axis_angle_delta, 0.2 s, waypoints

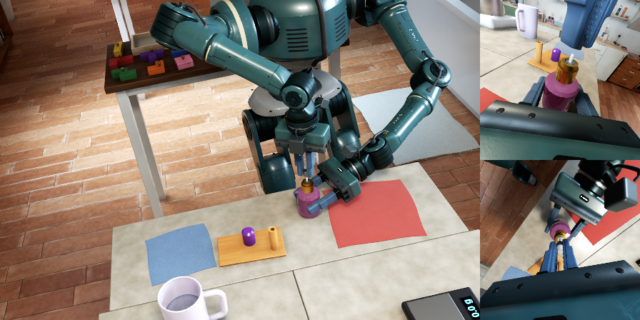R 465 -225 128, 1 0 -100, 73 68 1, 12. L 466 -232 38, 3 -97 -26, -100 -3 1, 54. Base. Camera 1345 -633 904, -77 23 -60, 37 92 -13

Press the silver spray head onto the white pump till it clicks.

right position: 0.1 0.0 -0.4; gripper: 0.0
left position: 0.0 0.0 0.0; rotation: 0.46 -0.88 -0.10 0.1; gripper: 4.4
base: 0.0 0.0 0.0
